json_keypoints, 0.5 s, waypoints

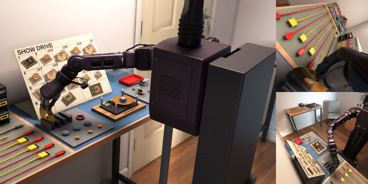R 605 13 101, 34 -3 -94, 9 100 0, 0, tips 13 36 104, 21 44 105, 7 44 104, -8 34 53, -18 33 49. Base. Camera -380 842 754, 52 -75 -41, -81 -59 6
{"arm": {"points": [564.0, 16.2, 213.7, 604.0, 2.6, 101.0, 605.9, 22.5, 101.0], "thumb": [12.9, 35.8, 103.7], "index": [20.6, 44.1, 104.8], "middle": [7.0, 44.4, 104.4], "ring": [-8.1, 33.8, 53.4], "little": [-17.9, 32.7, 48.7]}, "base": [0.0, 0.0, 0.000]}

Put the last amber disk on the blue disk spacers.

{"arm": {"points": [564.3, 16.6, 236.5, 604.3, 3.0, 123.7, 606.1, 22.9, 123.8], "thumb": [16.6, 61.6, 89.5], "index": [17.0, 31.4, 99.3], "middle": [4.5, 33.4, 98.3], "ring": [-8.0, 33.7, 50.3], "little": [-17.2, 32.7, 45.3]}, "base": [-0.2, -0.1, 0.000]}
